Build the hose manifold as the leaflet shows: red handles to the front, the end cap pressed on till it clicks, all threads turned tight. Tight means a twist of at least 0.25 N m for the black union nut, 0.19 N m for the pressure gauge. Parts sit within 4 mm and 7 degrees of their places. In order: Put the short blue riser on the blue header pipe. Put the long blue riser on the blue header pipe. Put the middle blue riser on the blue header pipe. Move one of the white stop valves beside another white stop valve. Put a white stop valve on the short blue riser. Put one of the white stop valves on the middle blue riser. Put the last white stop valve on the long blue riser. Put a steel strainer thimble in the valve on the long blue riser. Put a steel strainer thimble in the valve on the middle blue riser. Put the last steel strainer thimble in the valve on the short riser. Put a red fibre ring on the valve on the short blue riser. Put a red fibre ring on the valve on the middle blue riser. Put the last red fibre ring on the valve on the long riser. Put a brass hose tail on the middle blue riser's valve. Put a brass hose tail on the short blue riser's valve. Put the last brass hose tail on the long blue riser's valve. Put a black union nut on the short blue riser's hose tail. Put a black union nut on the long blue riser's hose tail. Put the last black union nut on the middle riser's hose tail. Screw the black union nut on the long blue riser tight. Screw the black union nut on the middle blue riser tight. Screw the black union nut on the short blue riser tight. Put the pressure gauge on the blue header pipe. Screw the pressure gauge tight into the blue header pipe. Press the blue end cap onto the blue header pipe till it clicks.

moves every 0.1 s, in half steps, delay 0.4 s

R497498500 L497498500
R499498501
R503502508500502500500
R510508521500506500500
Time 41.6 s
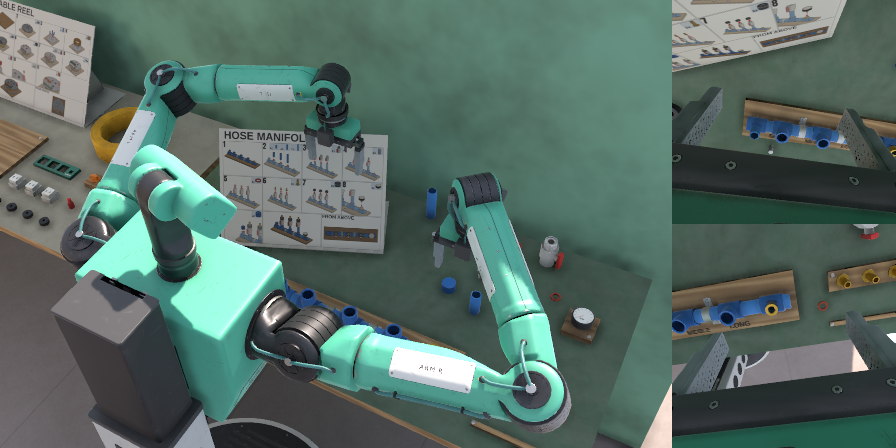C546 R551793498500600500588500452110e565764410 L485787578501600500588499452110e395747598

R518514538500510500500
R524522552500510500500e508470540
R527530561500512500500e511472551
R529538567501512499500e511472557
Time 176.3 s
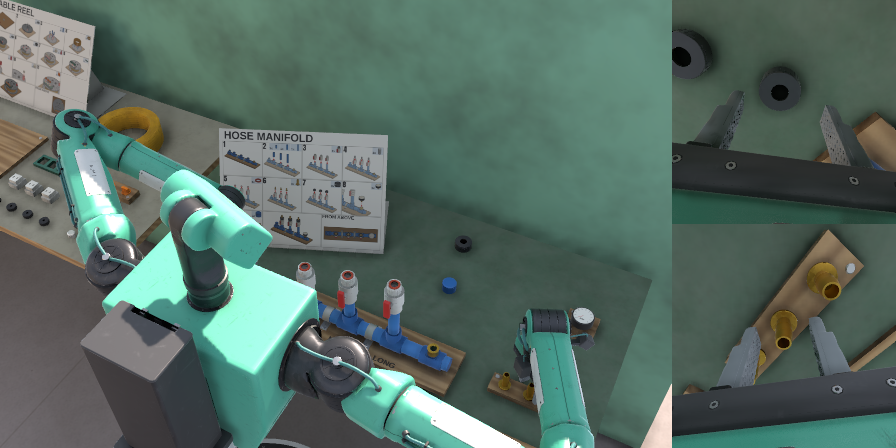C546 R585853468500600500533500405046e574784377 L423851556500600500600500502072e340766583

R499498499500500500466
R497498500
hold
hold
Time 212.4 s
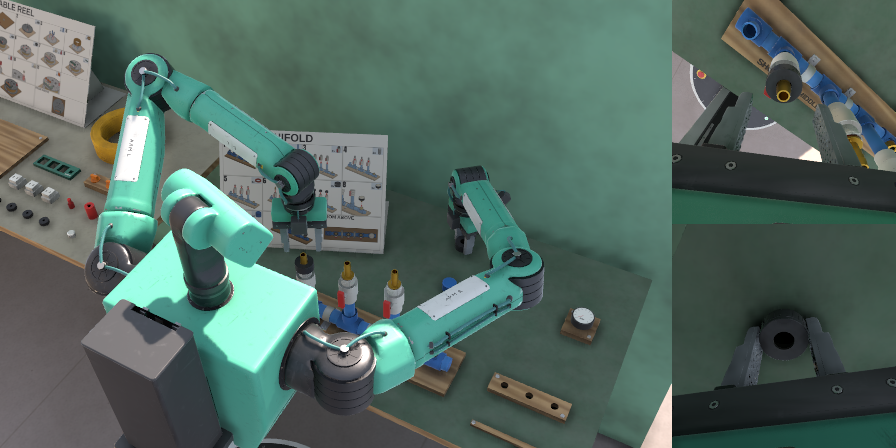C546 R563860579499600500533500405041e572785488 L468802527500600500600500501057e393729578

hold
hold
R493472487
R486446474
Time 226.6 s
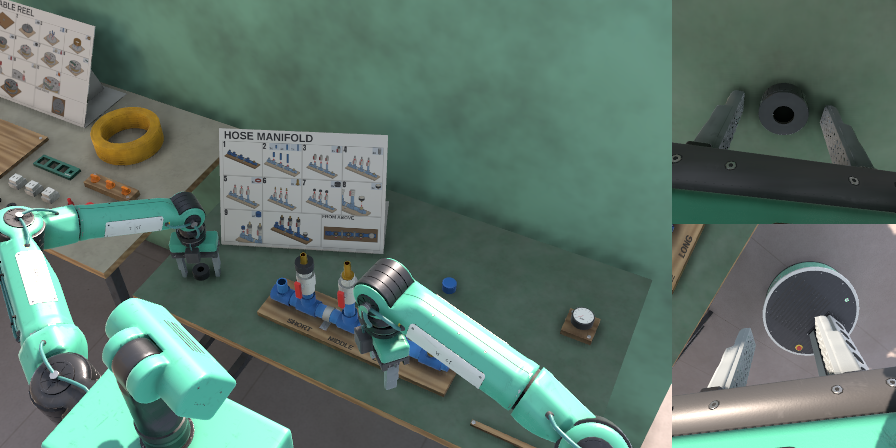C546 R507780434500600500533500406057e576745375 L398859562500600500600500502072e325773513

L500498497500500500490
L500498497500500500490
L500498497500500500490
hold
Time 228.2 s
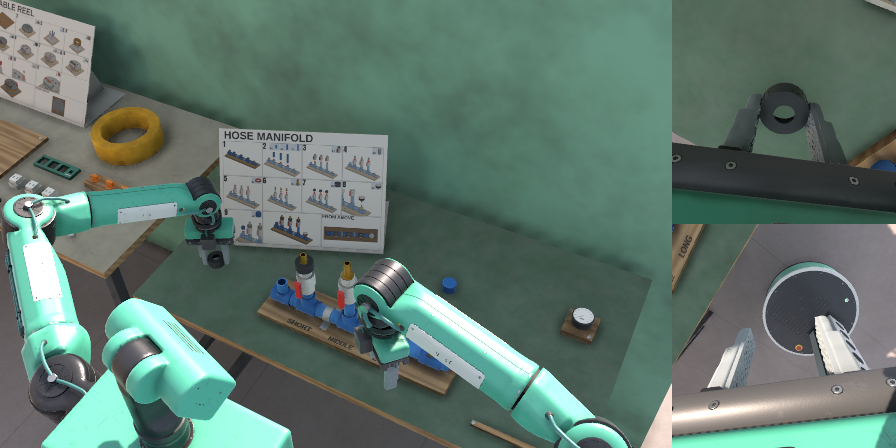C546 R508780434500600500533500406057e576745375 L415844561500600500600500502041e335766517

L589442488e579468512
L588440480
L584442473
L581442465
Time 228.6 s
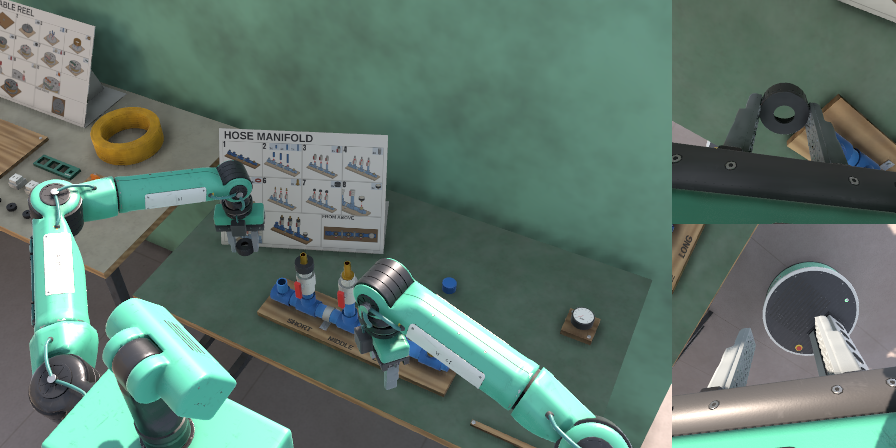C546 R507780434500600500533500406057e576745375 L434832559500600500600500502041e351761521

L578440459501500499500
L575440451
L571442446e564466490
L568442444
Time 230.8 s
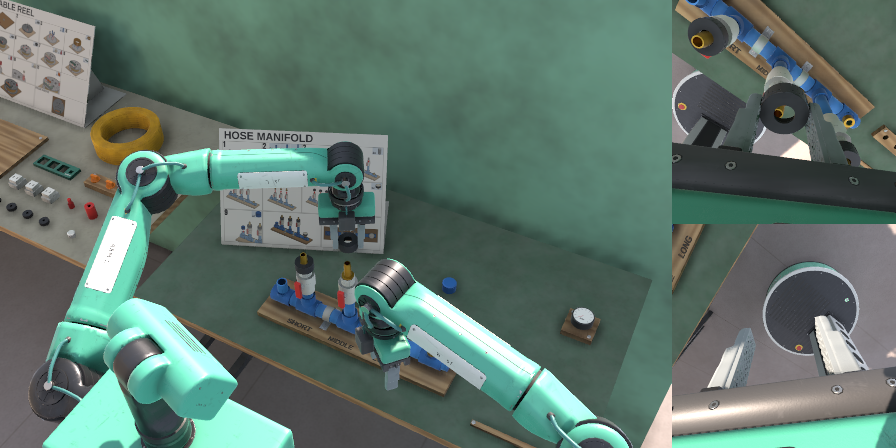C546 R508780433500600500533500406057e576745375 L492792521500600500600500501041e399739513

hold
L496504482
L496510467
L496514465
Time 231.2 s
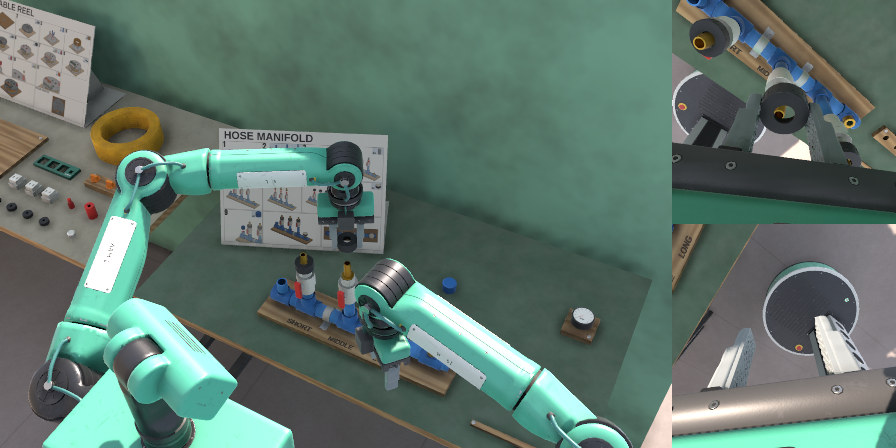C546 R508780433500600500533500406057e576745375 L492792521500600500600500501041e399739513

L496516473
L496520484
L497520494
L497524500
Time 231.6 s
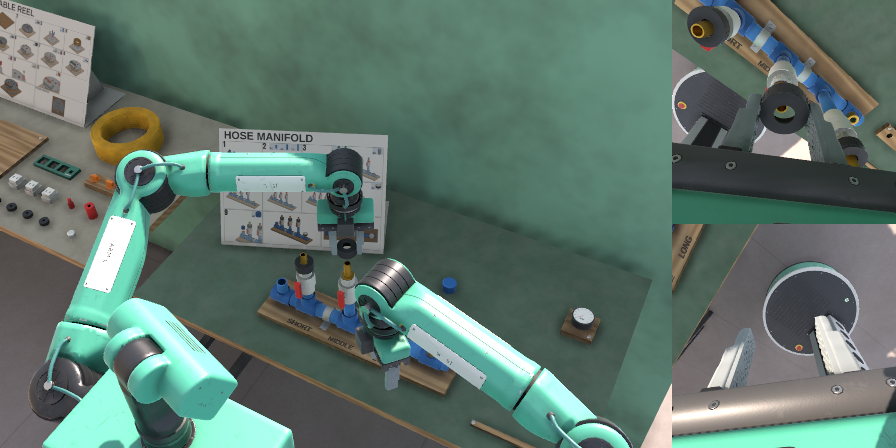C546 R508780433500600500533500406057e576745375 L491794516500600500600500501041e398739513

L497530500
L496534499
L496534499
L496534499
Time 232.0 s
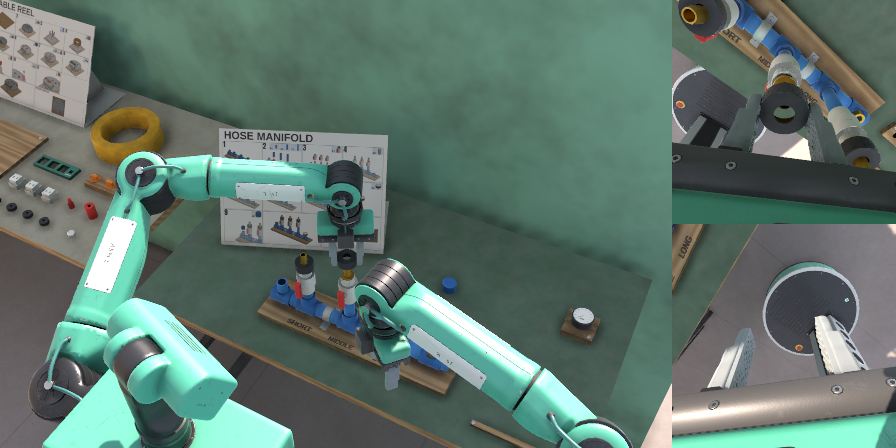C546 R508780433500600500533500406057e576745375 L491799514500600500600500501041e398741514

L496530499e507510501
L499518499
hold
hold
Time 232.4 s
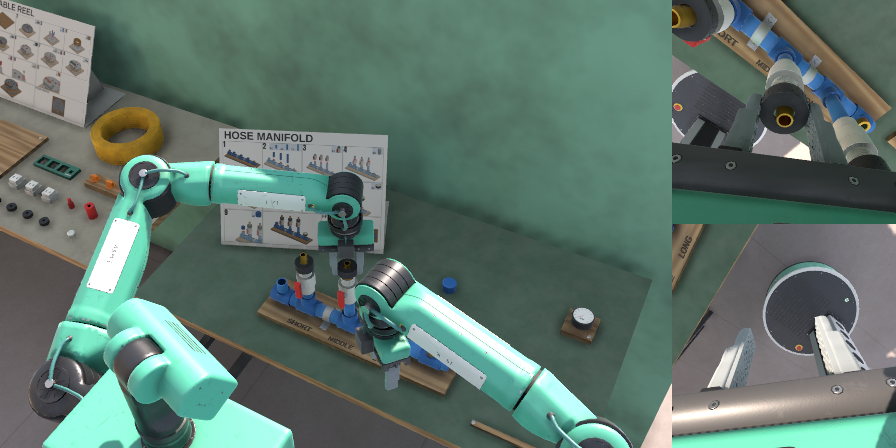C546 R508780433500600500533500406057e576745375 L491807514500600500600500501041e398744515

hold
R499512524506490486511 L496504499500500500516
R501526550513482470500
R503534568519476462500
R503536579524470456500e477484573 L497496500
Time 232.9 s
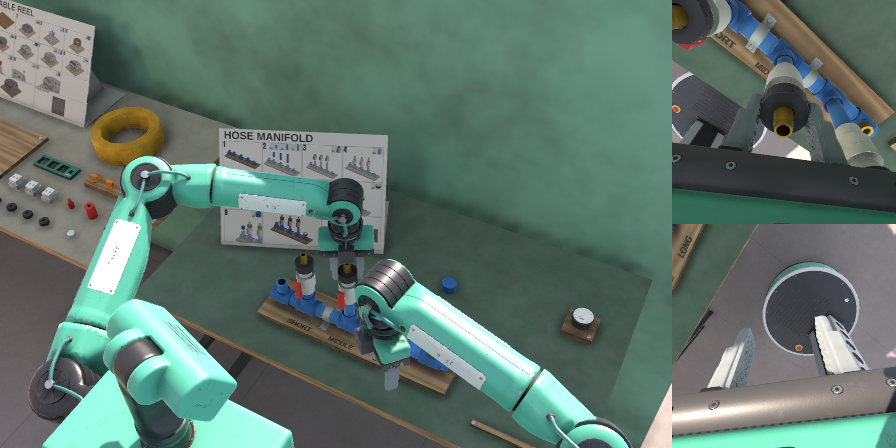C546 R508780433500600500533500406057e576745375 L491809514500600500600500501041e399744515

R503538582527468453500e474486573 L499468499
R503538585531468455500e476496569 L497442497500496500509
R500536585533468459500e480506562 L497440497500480500500
R500534585535468459500e480510559 L501450499500460500500
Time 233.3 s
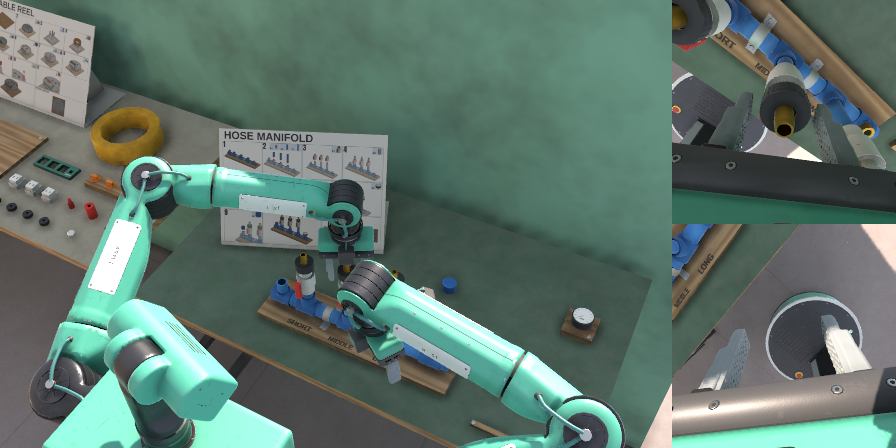C546 R509786445521597511546500411068e572742389 L491810514500600500600500501057e399744515

R498536586538468462500e481520555 L501464499500446500500
R497536585540470463500e486526551 L500476497500438500500
R494536579540470466500 L503480497503434500500
R493536572541470470500 L504480496503432500500
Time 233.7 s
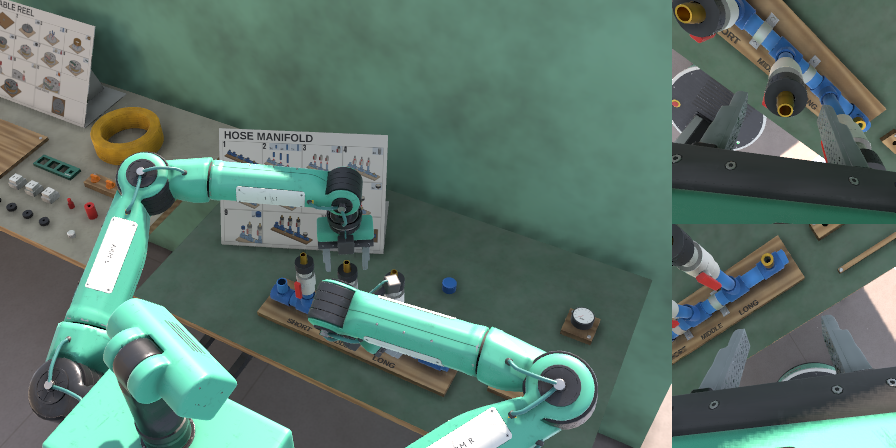C546 R510794464544581539566500425068e567742403 L491799514500600500599500512066e398738513

R493536555535474476500 L506480494500432500500
R493532535528478483500 L507480493500434500500
R494518517517486492500 L507482493501434499500e514478483
R497506503 L509482492501434499500e516476482
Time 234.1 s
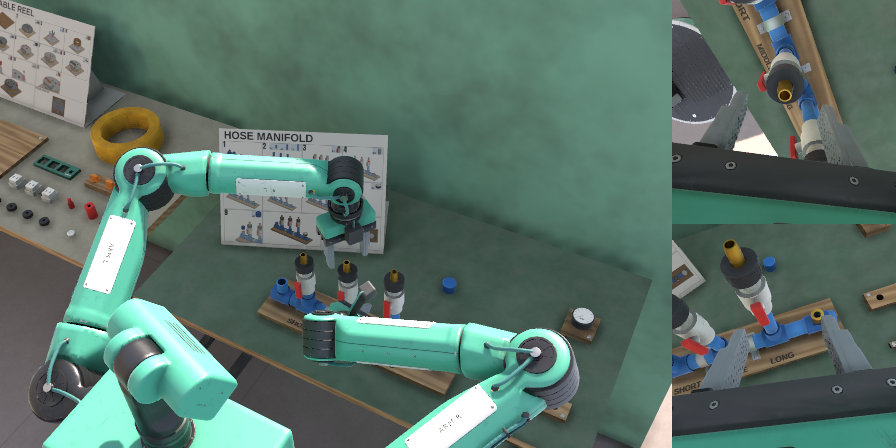C546 R509802482550552569581500441068e564749413 L492794514500600501583500556066e400733510

R499500499501500499500 L509484492501432499500e518480482
L511486492500432500500e521484482
L513488493500434500500e523484480
R499498499 L514488492503434500500
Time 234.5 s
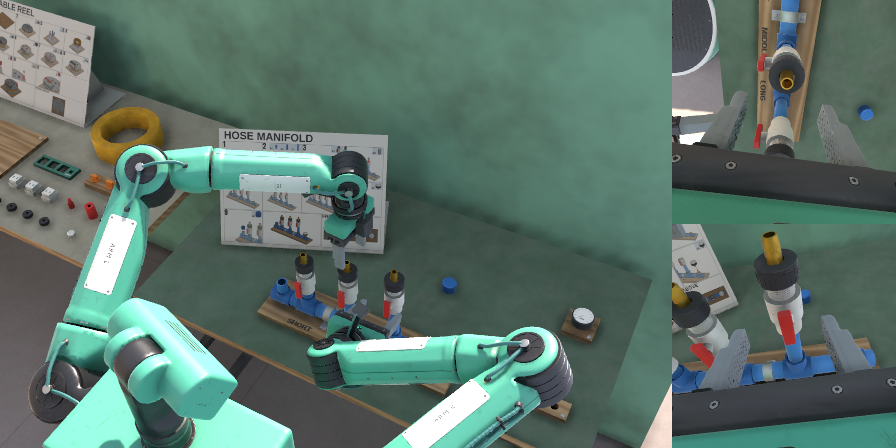C546 R509808489545534582588500452068e564753416 L494790513500600500545500589066e402728506

L513490490503434500500
L514492489500434500500
L514492489500434500500
L514494492501434499500
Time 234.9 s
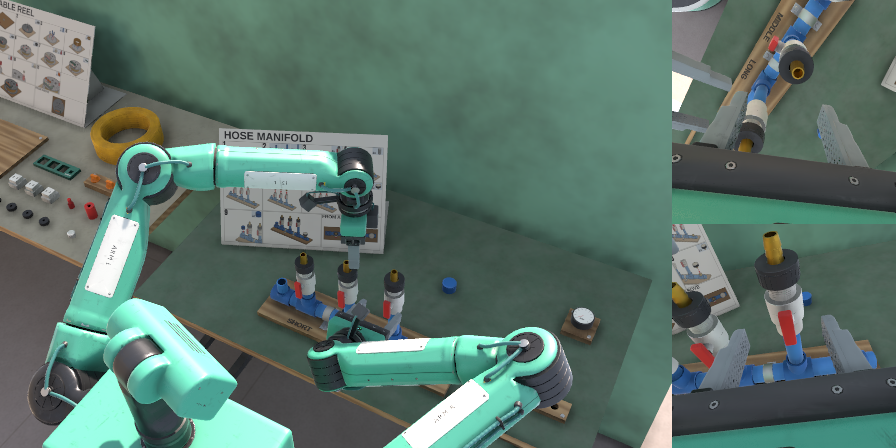C546 R509808489545534582588500452068e564754416 L497788511500600500496500600066e405724501

L514494492501434499500e524484476
L514494489501434499500
L514494489501434501500
L516494490501434501500
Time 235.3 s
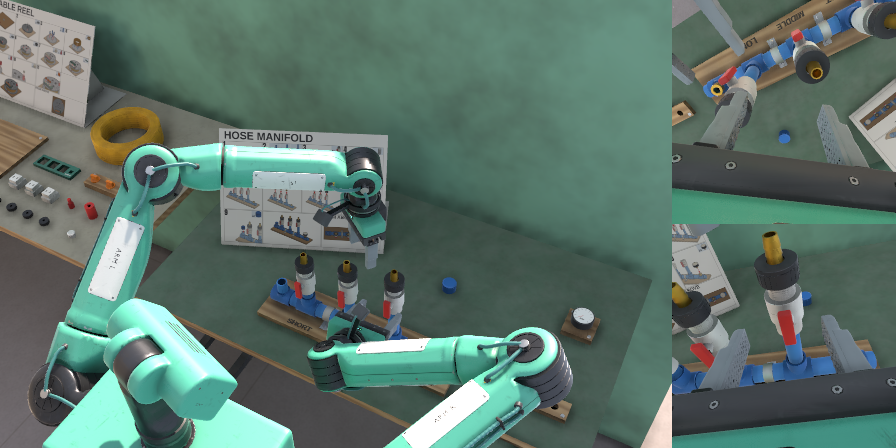C546 R509808489545534582588500452068e564754416 L501786509499600500448500586066e409721497

L516496490501432499500
L514498489501434499500
L513496490500434500500
L514496489500434500500e523506489
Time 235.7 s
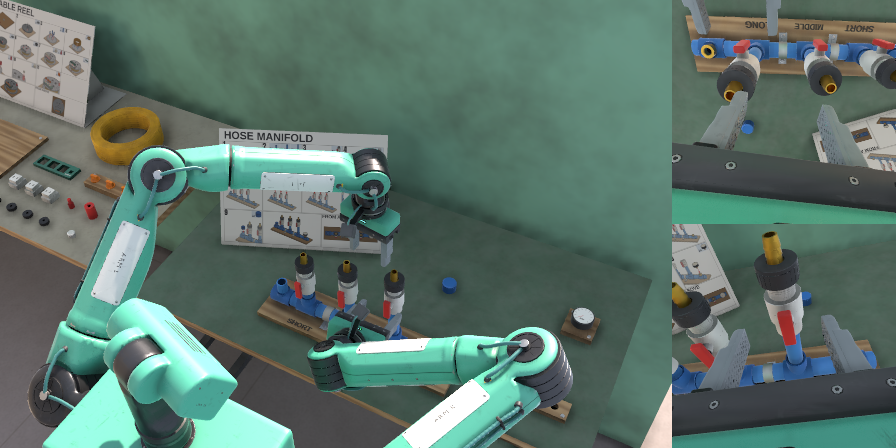C546 R509808489545534582588500452068e564754416 L504785507499600500413499550066e414717491

L516498490501432499500e521506490
L516500490503434500500e520510494
L514500489501434501500e520512497
L513502490500434500500e518516501
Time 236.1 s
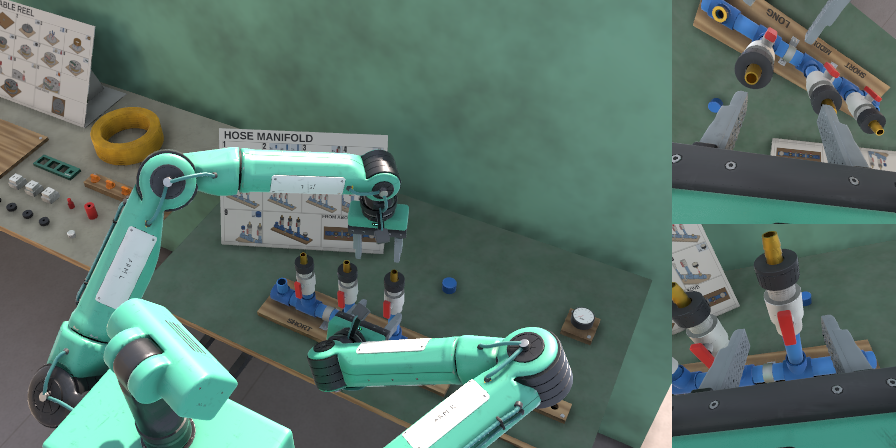C546 R509808489545534582588500452068e564754416 L508785505500600499400500501066e419715487

L513504490501434499500e516516501
L513506490501434499500e516516504
L510508493500434500500e516516504
L506512494500438500500e514510497
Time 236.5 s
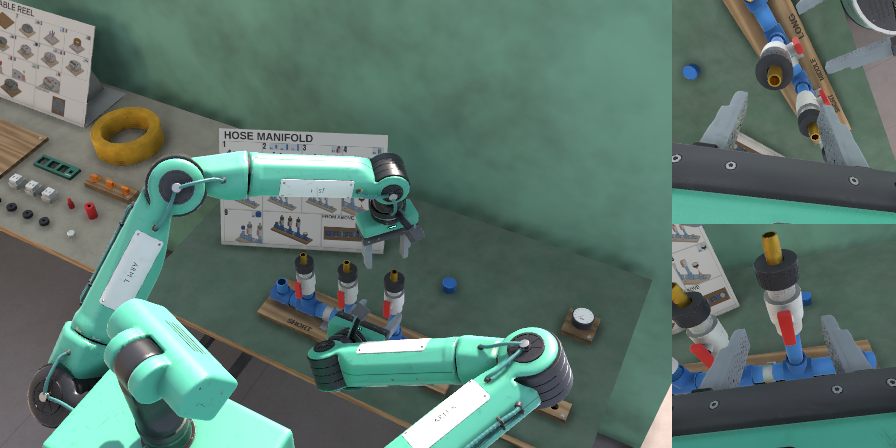C546 R509808489545534582588500452068e564754416 L512785503499600500412499452066e422717486

L500508497500460500500
hold
hold
hold
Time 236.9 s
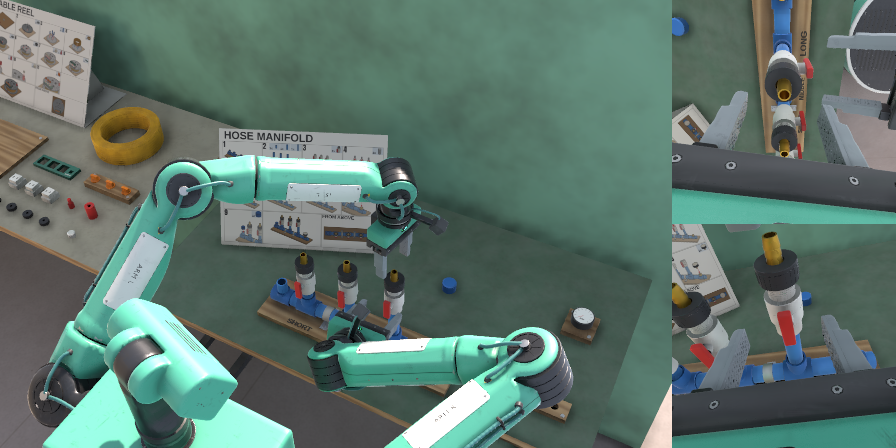C546 R509808489545534582588500452068e564754416 L515787501500600499445499416066e425719485

R510506518 L499522499
R523512537 L500544497
R528518545 L500554497
R525518545 L499552499
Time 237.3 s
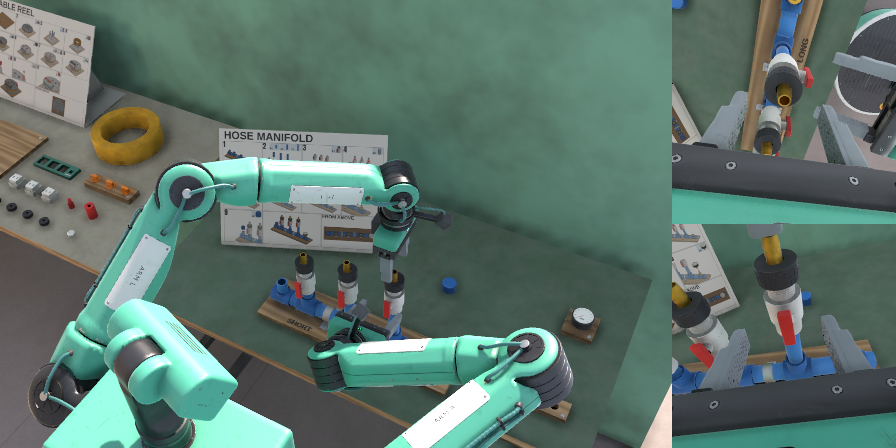C546 R509808489545534582588500452068e564754416 L515788501500600499456499410066e425718485

R520514540 L496546499501500499500
R514510531 L496534499
R506504517 L496516499
L496504499
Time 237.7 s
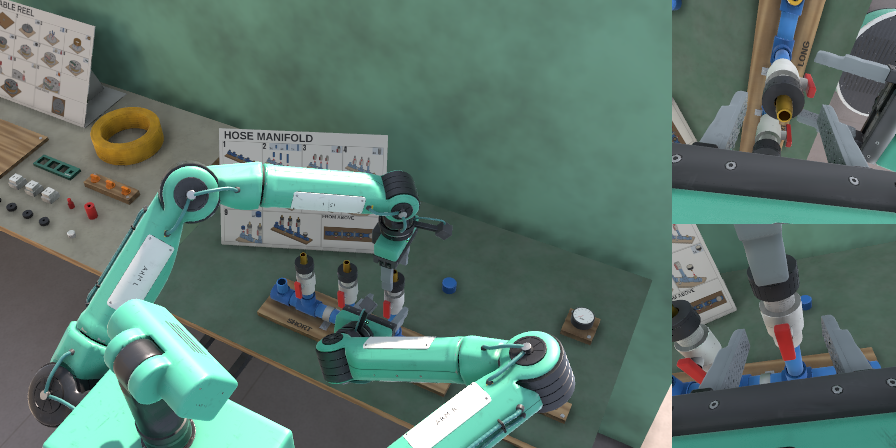C546 R514811497545534582587500452068e565756416 L516797501500600499456499410066e427722487

hold
R497498497500500500460 L496498499500500500471
R499498499500500500460
R497498500500500500460
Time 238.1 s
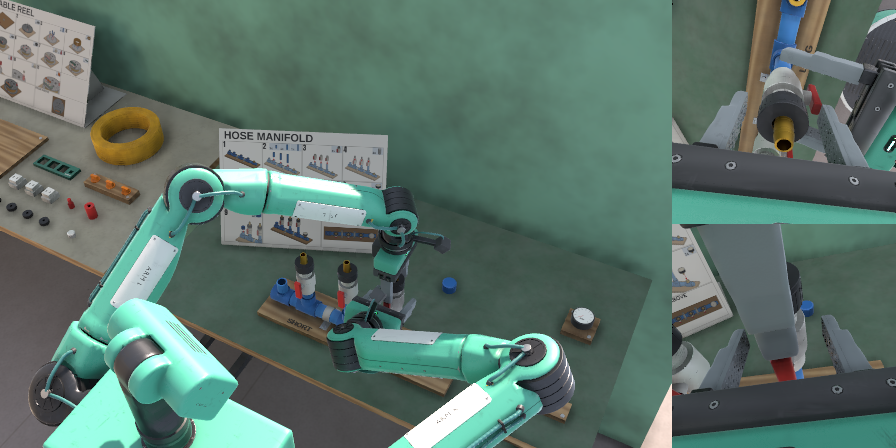C546 R517813503546534582588500452068e565757416 L516804501500600500456500410066e427723488

R497498500500500500460
R497498500500500500490
R499498499500500500490 L499498499500500500494
R499498499500500500490
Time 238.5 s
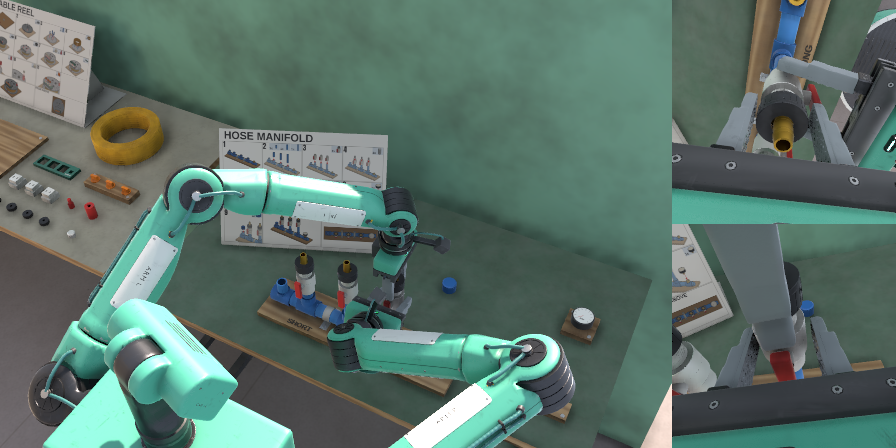C546 R517813503545534582588500452042e566757416 L516804501500600500456500410041e427723488

hold
hold
hold
hold
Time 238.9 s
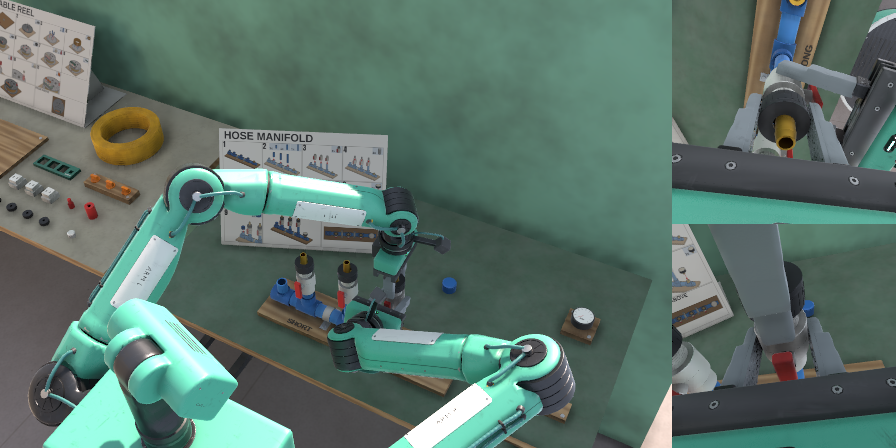C546 R517813503545534582588501452041e566758416 L516804501500600500456500410041e427723488

L497498500499546499500
L497498500499590499500
L497498500499608499500
L497498497497608500500
L497498497497608500500
L497498497497608500500
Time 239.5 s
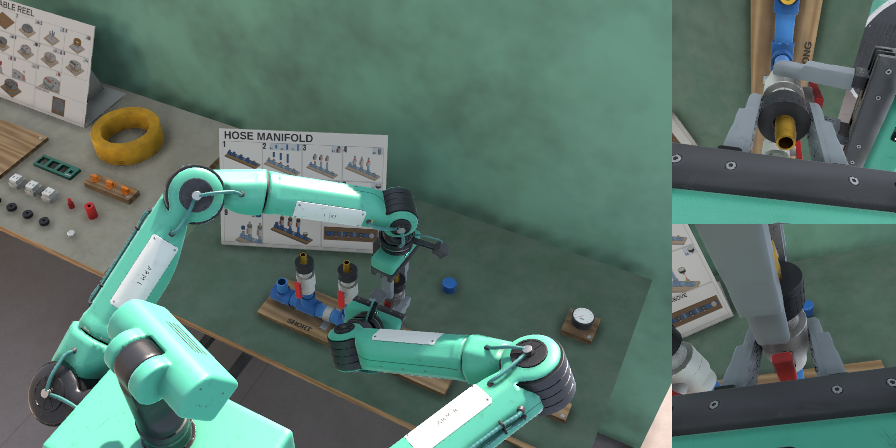C546 R517813503545534582588500452041e566757416 L516804501500600500429500429041e426726491

L499498499499606499500e497526520
L499498499499608499500
L497498497497610500500
L497498497497608500500
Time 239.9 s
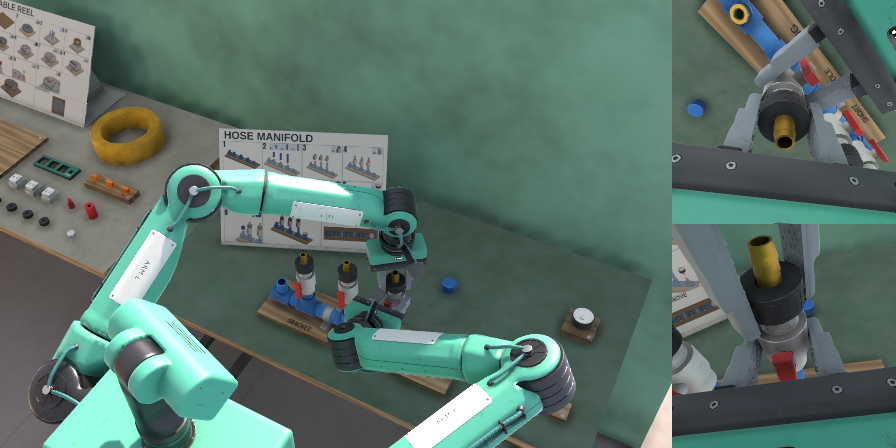C546 R517813503545534582588500452041e566757416 L516804501499600500400499503041e424732497

L499500499497606500500
L497500497497608500500
L497498497496610499500e500526514
L497498497496608499500
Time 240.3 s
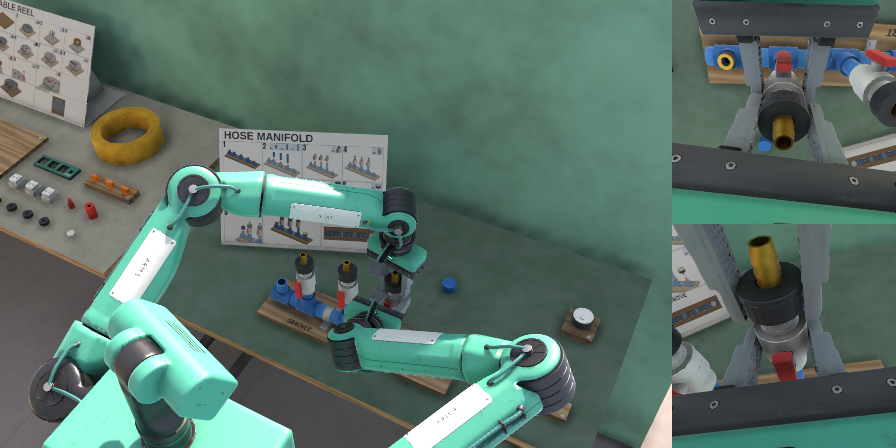C546 R517813503545534582587500452041e566757416 L516804501499600501434499575041e424737500

L497498497497608500500
L497498497497608500500
L497500497497608500500
L497498497497606500500
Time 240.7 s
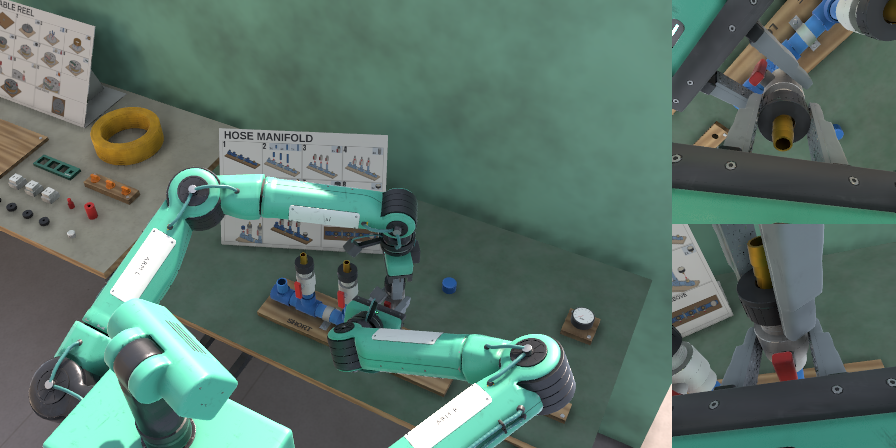C546 R517813503545535582587500452041e566757416 L516804501500600501509499600041e423742503

L497498497497608503500e507522504
L499498499499608501500
L497498497499608501500
L497498497499608501500
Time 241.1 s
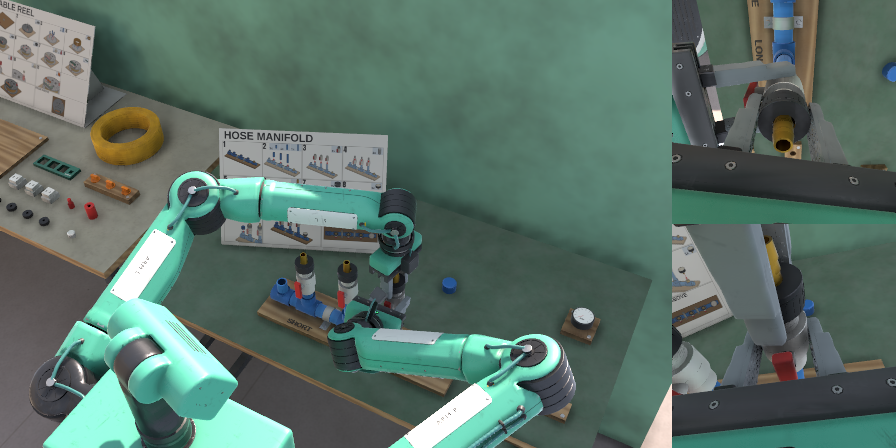C546 R517813503545535582588501452041e566757416 L516804501501600501578499562041e422747506

L497498497499608501500
L499498499499608501500e507516501
L499498499497608500500
L497498497497600500500
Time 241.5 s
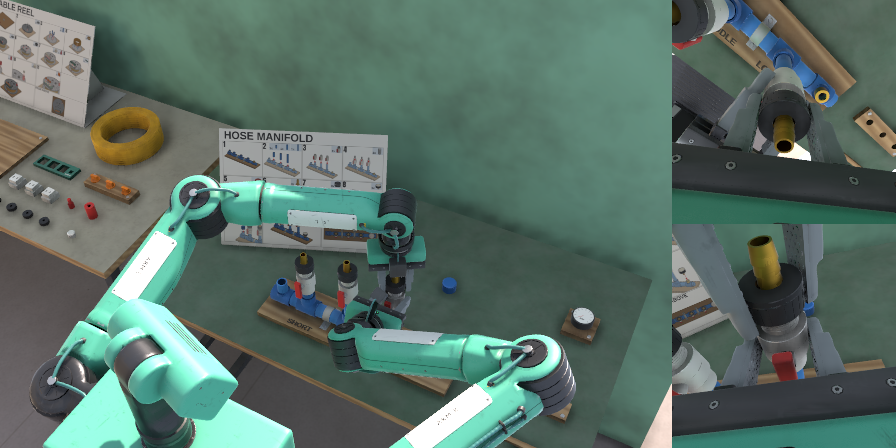C546 R517813503545534582587501451041e566758416 L516804501500600501599500486041e423751507

L497498497500564500500
L497498497500524500500
hold
hold
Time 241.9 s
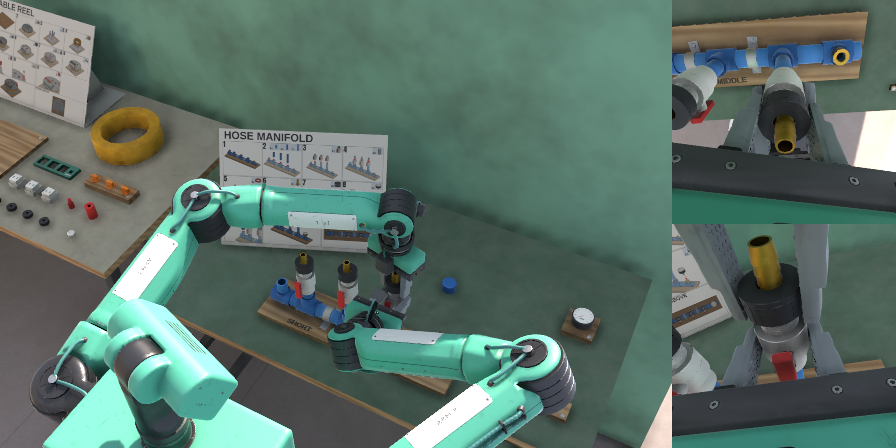C546 R517813503545534582587501451041e566757416 L516804501500600500559500420041e423754508

L499498499499500499515
hold
hold
hold
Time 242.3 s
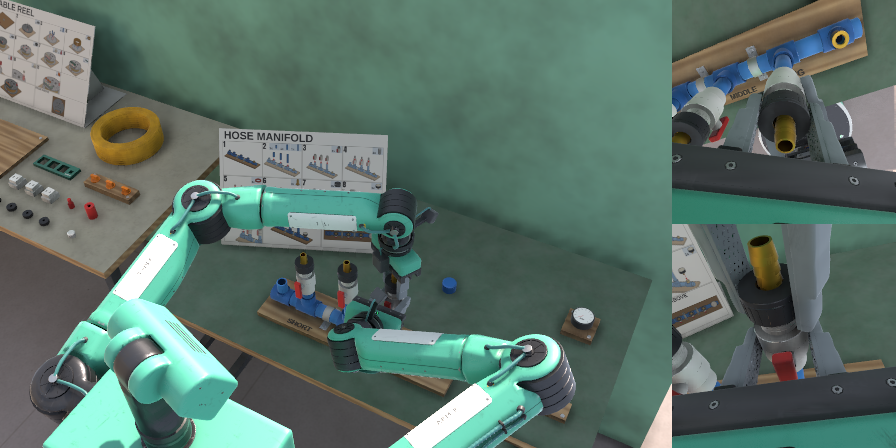C546 R517813503545534582587501452041e566757416 L516804501500600501550500414041e423755508

L499498499500492500500
L497498500500454500500
L496498499500414500500
L496498499500396500500e503484494
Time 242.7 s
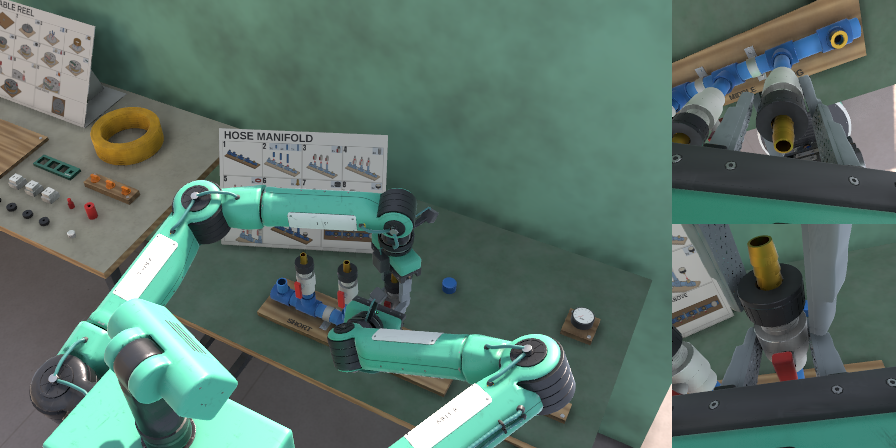C546 R517813503545534582588500452041e566757416 L516804501501600500550500414056e423755508

L497498500501392501500
L497496500503392500500
L499498499501392499500
L496498499501394499500
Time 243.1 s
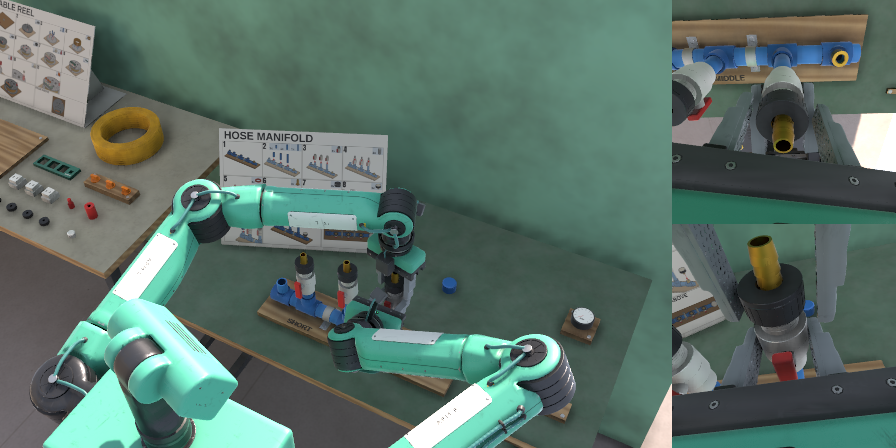C546 R517813503545534582588500452041e566757416 L516805501500600500587500451056e423753508

L496498499501392499500e503482492
L499496499501392499500
L499498499500392500500
L497498500500392500500
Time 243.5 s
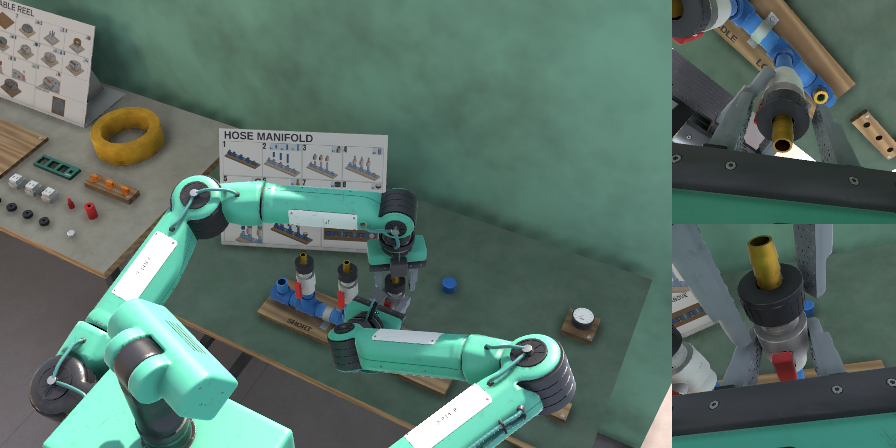C546 R517813503545534582588501452041e566757416 L516804501500600500596500529056e423749507

L497498500501392499500
L496496499503394500500e504476487
L496496499503394500500
L497498500501392499500
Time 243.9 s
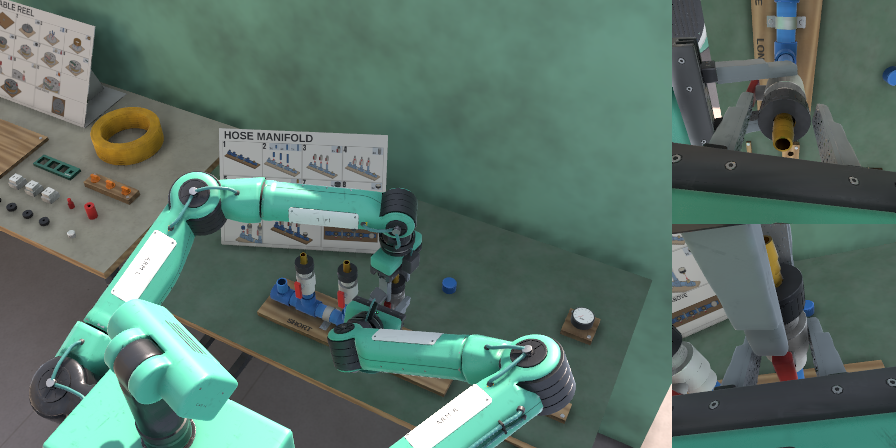C546 R517813503545534582588501452041e566758416 L516804501500600500544500590056e423745505

L497498500501394499500
L497498500500392500500
L497496497500392500500e507476482
L497498497501392499500
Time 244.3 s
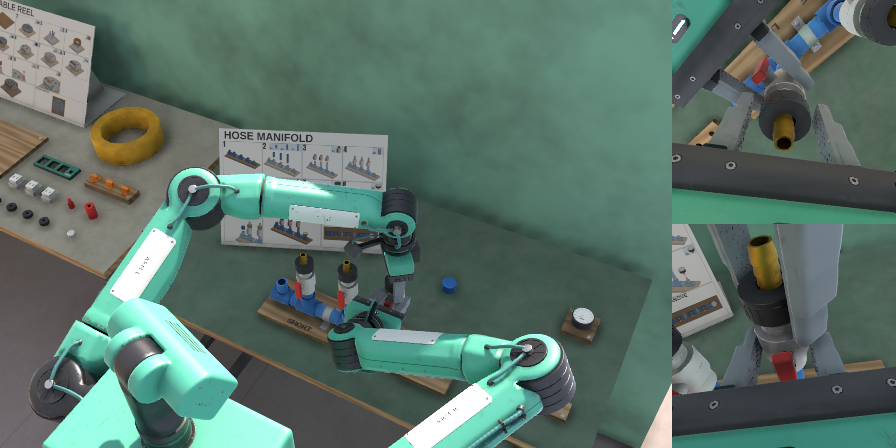C546 R517813503545534582588501452041e566757416 L516804501500600500465500594056e423740502

L497496500503392500500
L496498501501394501500
L497498500500394500500
L497498497501394499500
